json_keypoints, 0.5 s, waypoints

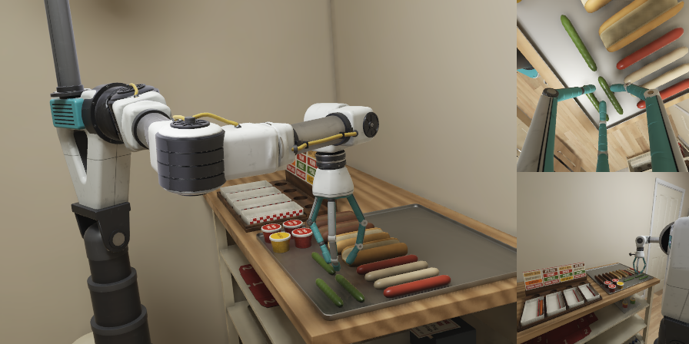R 244 -540 59, 0 0 -100, 2 -100 0, 33, tips 0 -23 199, 20 12 200, -20 11 200. Base. Camera -560 -1188 504, 66 71 -23, 71 -69 -10
{"arm": {"points": [243.6, -539.4, 178.9, 243.2, -513.1, 58.9, 244.1, -566.3, 59.0], "thumb": [0.0, -23.0, 199.4], "index": [20.3, 11.8, 199.9], "middle": [-19.6, 11.3, 199.7]}, "base": [0.0, 0.0, 0.000]}

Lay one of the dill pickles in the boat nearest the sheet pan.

{"arm": {"points": [244.1, -542.9, 137.3, 243.8, -516.4, 17.2, 244.7, -570.0, 17.4], "thumb": [0.0, -22.7, 199.4], "index": [20.7, 11.7, 200.0], "middle": [-19.7, 10.9, 199.5]}, "base": [0.0, 0.1, 0.000]}
